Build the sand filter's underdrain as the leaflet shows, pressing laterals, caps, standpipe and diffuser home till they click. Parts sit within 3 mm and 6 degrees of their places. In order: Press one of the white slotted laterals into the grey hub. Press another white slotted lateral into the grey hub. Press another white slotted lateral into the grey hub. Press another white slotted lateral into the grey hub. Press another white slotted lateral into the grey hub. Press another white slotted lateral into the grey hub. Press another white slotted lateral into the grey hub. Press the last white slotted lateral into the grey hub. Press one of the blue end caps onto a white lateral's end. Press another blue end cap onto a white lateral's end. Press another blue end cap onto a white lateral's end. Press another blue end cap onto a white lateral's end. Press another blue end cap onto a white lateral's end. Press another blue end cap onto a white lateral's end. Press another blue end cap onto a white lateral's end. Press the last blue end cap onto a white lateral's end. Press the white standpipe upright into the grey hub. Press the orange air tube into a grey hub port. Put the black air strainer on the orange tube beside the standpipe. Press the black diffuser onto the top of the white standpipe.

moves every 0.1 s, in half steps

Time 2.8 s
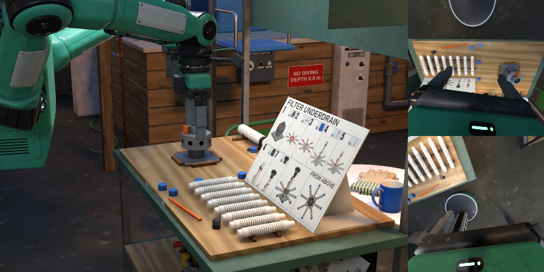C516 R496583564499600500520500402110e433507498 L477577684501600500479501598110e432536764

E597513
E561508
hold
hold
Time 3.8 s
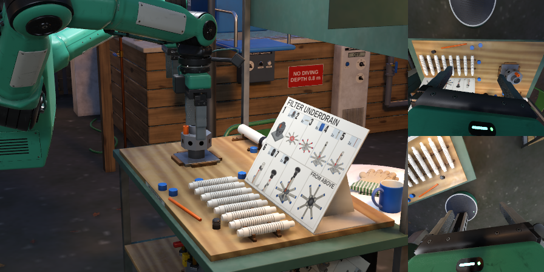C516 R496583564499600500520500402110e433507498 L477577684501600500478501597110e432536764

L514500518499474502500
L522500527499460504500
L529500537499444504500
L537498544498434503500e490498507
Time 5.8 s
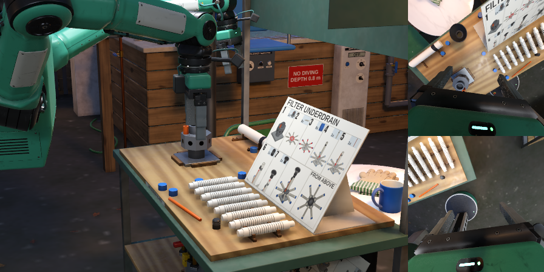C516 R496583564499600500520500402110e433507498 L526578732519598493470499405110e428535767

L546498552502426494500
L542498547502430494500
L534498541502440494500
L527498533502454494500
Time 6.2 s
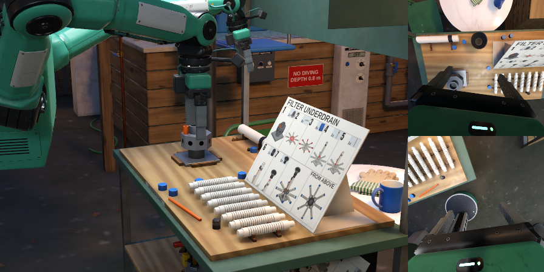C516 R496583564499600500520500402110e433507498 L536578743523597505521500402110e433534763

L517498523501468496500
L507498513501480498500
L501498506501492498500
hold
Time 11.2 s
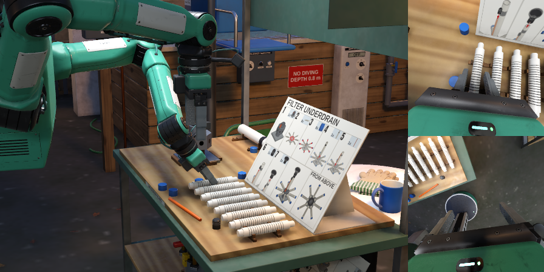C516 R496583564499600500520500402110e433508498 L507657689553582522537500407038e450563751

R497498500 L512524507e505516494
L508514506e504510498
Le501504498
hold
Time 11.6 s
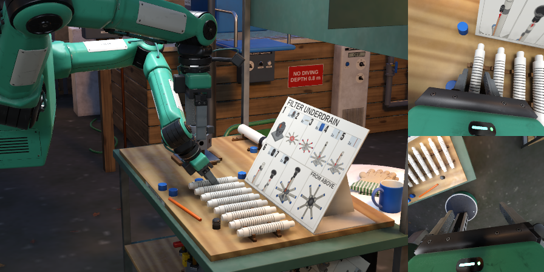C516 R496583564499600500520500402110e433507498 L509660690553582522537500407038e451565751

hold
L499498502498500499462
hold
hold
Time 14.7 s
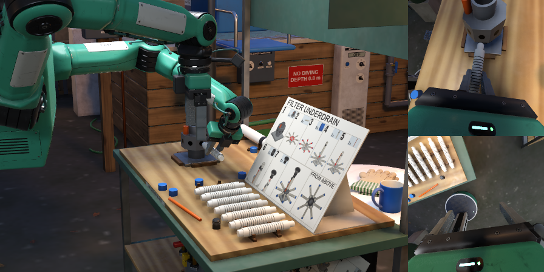C516 R496583564499600500520500402110e433507498 L505646726463580547591521536022e453567747

L496500505
hold
L496498502
hold
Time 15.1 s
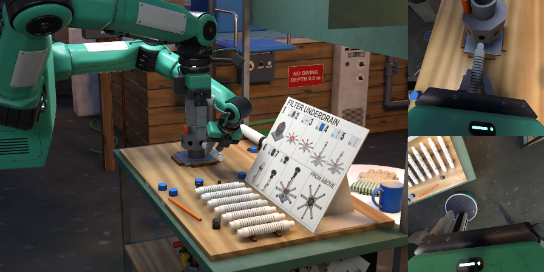C516 R496583564499600500520500402110e433507498 L505647727463580547591521535022e453567748

hold
hold
L495498506498498499500
L493500512
L492500514498498499500
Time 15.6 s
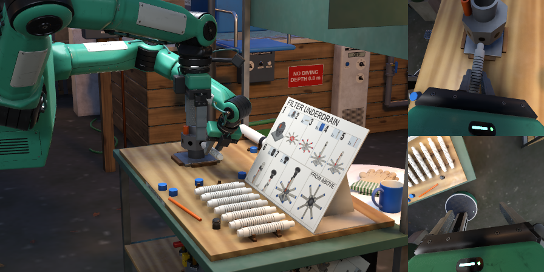C516 R496583564499600500520500402110e433507498 L504647728463581546591521536022e452567749

L493500512
L493498515
L492498517
L491498516
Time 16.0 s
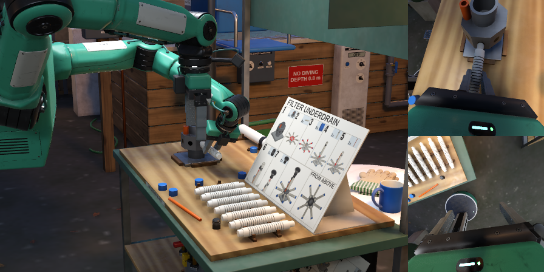C516 R496583564499600500520500402110e433507498 L504647731463581546591521537022e450567751

L492498514
L491498518
L486498525
L485502526
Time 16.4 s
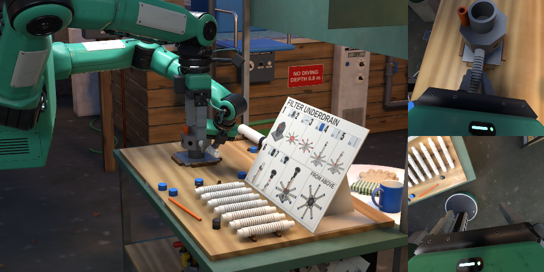C516 R496583564499600500520500402110e433507498 L502647735464581546591520536022e448566754

L486504525
L486506525
hold
L492502511
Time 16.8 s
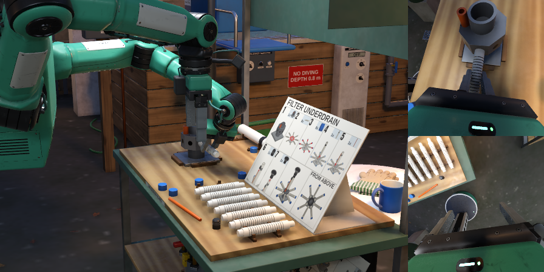C516 R496583563499600501520501402110e433507498 L502647736464581546591520536022e447566755

L498498499
L499498494
L499498492
L498498493
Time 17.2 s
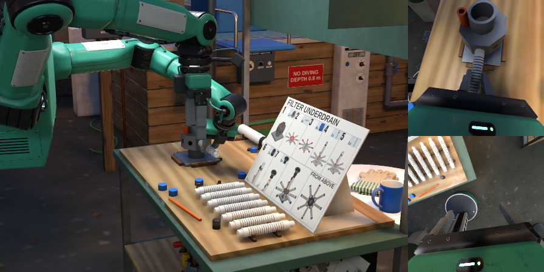C516 R496583565499600500520500402110e433507498 L502647736464581546591520536022e448566755

hold
hold
L494498501
L494498505499498502515
L492500507
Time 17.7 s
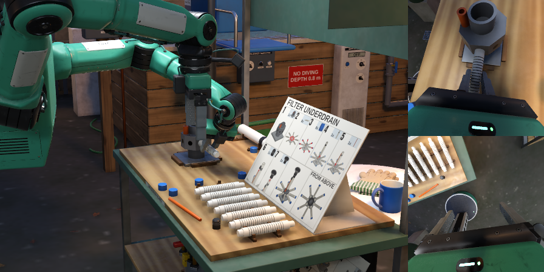C516 R496583564499600500520500402110e433507498 L502647736464581546591520536024e448566755

hold
hold
L500496500
L502490497
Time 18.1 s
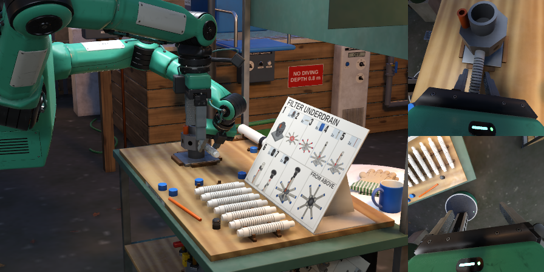C516 R496583564499600500520500402110e433507498 L501647736463581546591521537037e448566755

L506482489
L511466478500504497500
L517454468500510497500e517472478
L517452455498524496500
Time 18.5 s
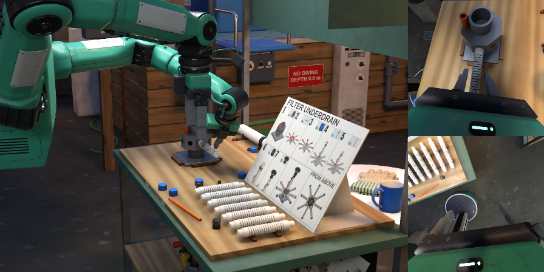C516 R496583564499600500520500402110e433507498 L504641732465581547592520534037e449563753

L514458443496542492500
L510466427493558490500
L507476415493570490500
L503496407494576491500
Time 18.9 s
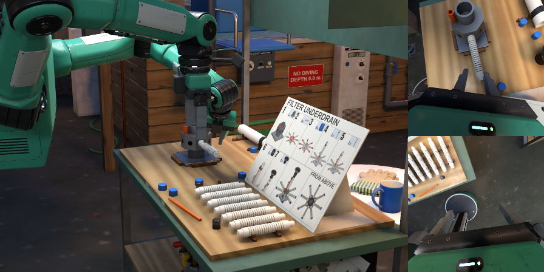C516 R496583564499600500520500402110e433507498 L507633717491585552599514493037e450556751

L501514403497578490500
L498530403499578492500
L496538404499578492500e518504473
L496544406498576489500
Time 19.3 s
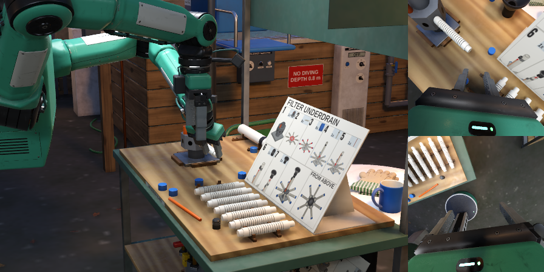C516 R496583564499600500520500402110e433507498 L507639695527585546579508439037e453555746

L497544412496570489500
L496542426494558491500
L495534444494546491500
L496524462496532495500e505512494
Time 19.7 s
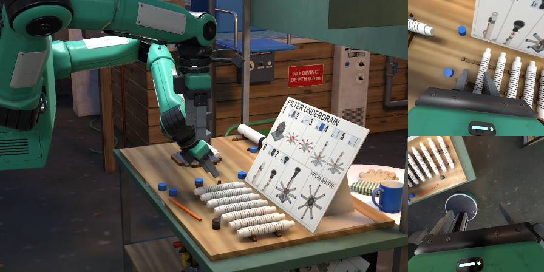C516 R496583564499600500520500402110e433507498 L506648679550582527545502411037e456560743

L495516476497520498500e504504495
Le501502498
hold
hold
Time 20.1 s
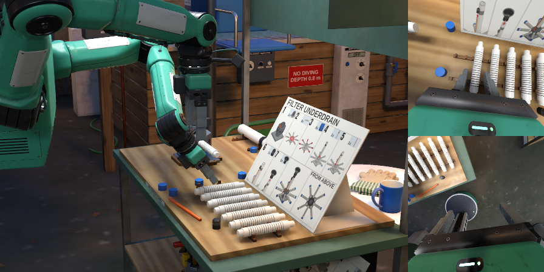C516 R496583564499600500520500402110e433507498 L506650675553582521537500407037e456560742

L499498502
hold
L502504501
L506510505
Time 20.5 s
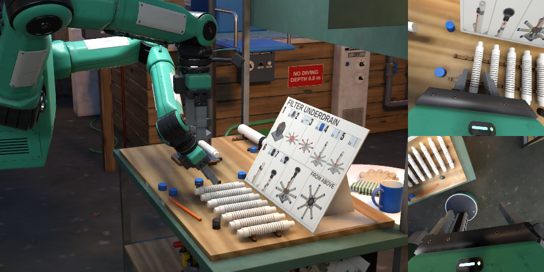C516 R496583564499600500520500402110e433507498 L507651675553582521537500407037e456560742

L512522507
L517530508
L520534507
L520532507
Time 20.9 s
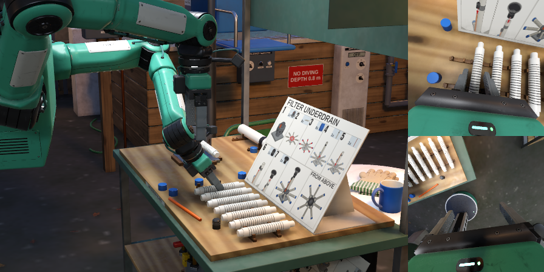C516 R496583564499600500520500402110e433507498 L511657677553582521537500407037e457565741

L514524505
L508514506
L502506504
hold
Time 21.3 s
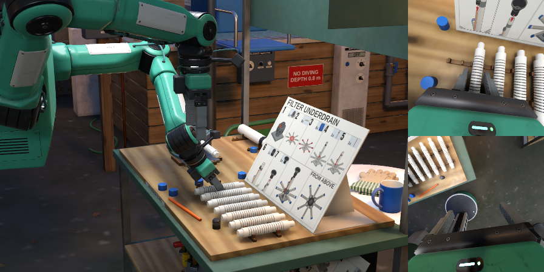C516 R496583564499600500520500402110e433507498 L513661678553582521537500407037e457568741

hold
L499498502501500498463
hold
L497498500
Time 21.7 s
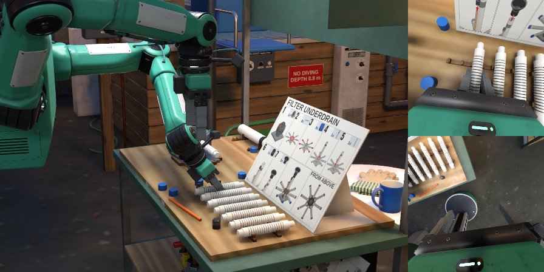C516 R496583564499600500520500402110e433507498 L513661678553582522537500407023e457568741

hold
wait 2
Re504498505 L499488502e500488500
L499474502e499480502
L495454504498498499500e495470506
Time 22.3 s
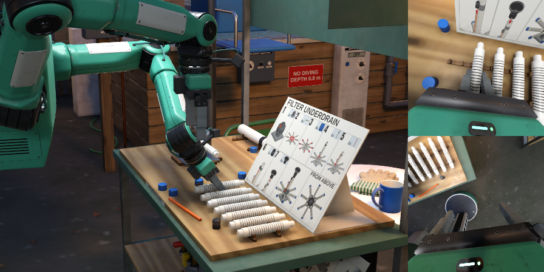C516 R496583564499600500520500402110e433507498 L513659678553582522537500407023e457566741

L488438509498496499500
L475430526500490497500
L459432547500482493500
L441442571500472490500e462468554
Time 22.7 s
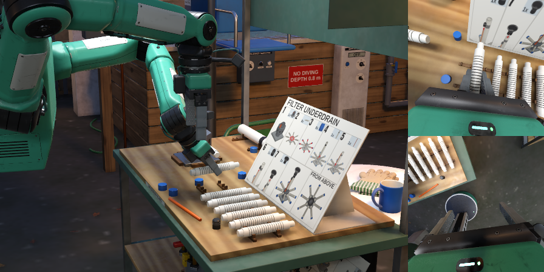C516 R496583564499600500520501402110e433508499 L509646681554581524542499409023e453558747

L429448589500462490500e454472560
L426466607502452494500e450484562
L426488617504446498500e450500555
L429510617503446502500e448512558
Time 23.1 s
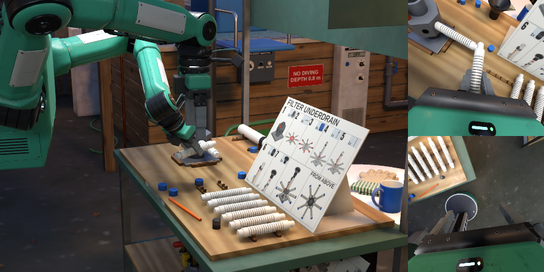C516 R496583564499600500520500402110e433507498 L493637704547578542570496429023e442554761

L430526608498450506500e447520553
L438534591497458508500e452520546
L449534570497468508500e461520535
L466524545498478506500
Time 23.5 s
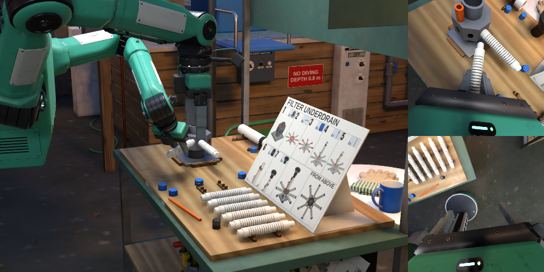C516 R496583564499600500520500402110e433506498 L481644724528581552589498454023e431558771

L478516526496486505500
L487508513498492503500
L492504507
L496500505
